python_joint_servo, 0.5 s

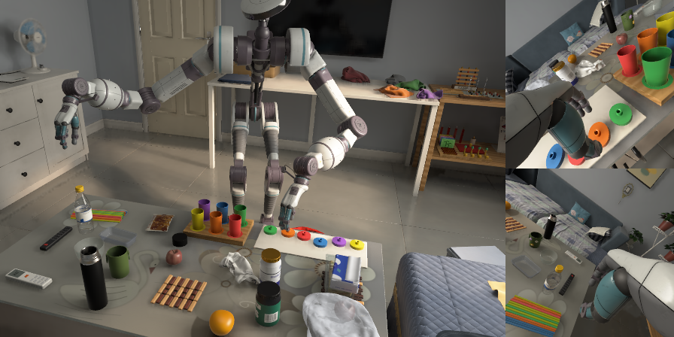R joints 19 51 47 89 60 -73 -16, 520 -852 354, 7 -1 -100, 96 -25 7, 27, tips 21 25 153, 22 90 154, 9 54 93. L joints 61 35 -54 95 30 -51 22, 718 96 74, 0 -1 -100, -88 47 -1, 68, tips 21 -14 153, 30 -102 154, 6 -102 155. Torso joints 347. Camera 2145 -167 967, -91 7 -41, 6 100 3
right.servo_j([0.336, 0.889, 0.826, 1.545, 1.040, -1.270, -0.282])
right.gripper.move(0.027)
right.move_thumb(0.021, 0.025, 0.153)
right.move_index(0.022, 0.090, 0.154)
right.move_middle(0.009, 0.054, 0.093)
left.servo_j([1.070, 0.616, -0.943, 1.657, 0.528, -0.882, 0.383])
left.gripper.move(0.068)
left.move_thumb(0.021, -0.014, 0.153)
left.move_index(0.030, -0.102, 0.154)
left.move_middle(0.006, -0.102, 0.155)
torso.move(0.347)

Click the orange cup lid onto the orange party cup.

right.move_thumb(0.021, 0.026, 0.153)
right.move_middle(0.009, 0.054, 0.092)
left.servo_j([1.042, 0.594, -0.950, 1.586, 0.508, -0.814, 0.363])
left.gripper.move(0.066)
left.move_thumb(0.021, -0.015, 0.153)
left.move_index(0.030, -0.102, 0.155)
